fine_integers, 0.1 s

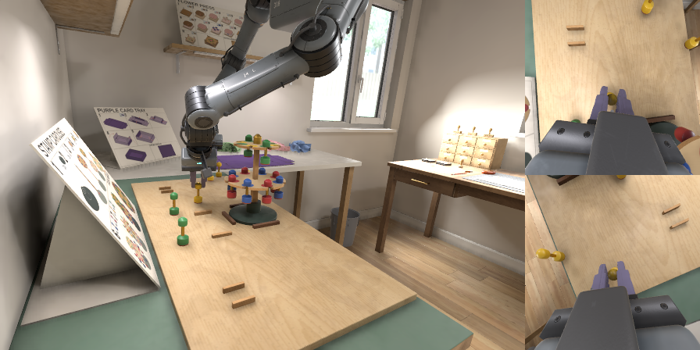R 260 -210 84, 15 51 -85, 96 -27 0, 19. L 377 1 84, -14 -51 -85, -96 27 0, 19. Base. Camera 633 807 335, -50 -83 -25, -86 50 6
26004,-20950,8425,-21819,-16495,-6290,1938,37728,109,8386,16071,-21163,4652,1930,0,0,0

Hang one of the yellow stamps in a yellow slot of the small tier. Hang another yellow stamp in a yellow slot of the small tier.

25780,-19847,10557,-21856,-16448,-6302,1,38004,738,10350,15978,-21221,4622,0,0,3,0
